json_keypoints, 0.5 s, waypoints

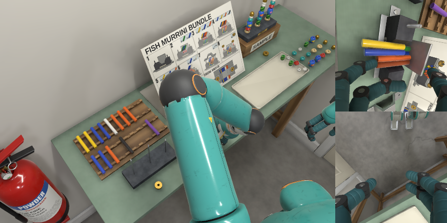R 362 -158 166, 0 0 -100, 0 100 0, 50, tips 0 -34 146, 12 33 147, -12 33 147. L 475 154 64, 45 29 -85, 64 56 53, 63, tips 0 72 146, 12 -31 146, -12 15 123. Base. Camera -33 358 933, 57 -6 -82, -11 -99 0
{"right": {"points": [362.1, -158.1, 286.0, 362.2, -193.0, 166.0, 362.2, -123.3, 166.0], "thumb": [0.0, -34.1, 145.7], "index": [11.5, 32.7, 146.8], "middle": [-11.5, 32.7, 146.8]}, "left": {"points": [421.2, 118.6, 165.8, 501.1, 176.6, 86.1, 448.0, 130.4, 42.3], "thumb": [0.0, 72.0, 145.6], "index": [11.5, -31.0, 146.4], "middle": [-11.5, 15.0, 122.9]}, "base": [0.0, 0.0, 0.000]}

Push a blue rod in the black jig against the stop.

{"right": {"points": [361.7, -158.3, 286.0, 361.8, -193.3, 166.0, 361.8, -123.2, 166.0], "thumb": [0.0, -33.9, 145.7], "index": [11.5, 33.1, 146.9], "middle": [-11.5, 33.1, 146.9]}, "left": {"points": [405.3, 109.0, 165.5, 485.8, 167.5, 86.1, 431.4, 120.4, 41.4], "thumb": [0.0, 74.0, 145.6], "index": [11.5, -31.3, 147.4]}}
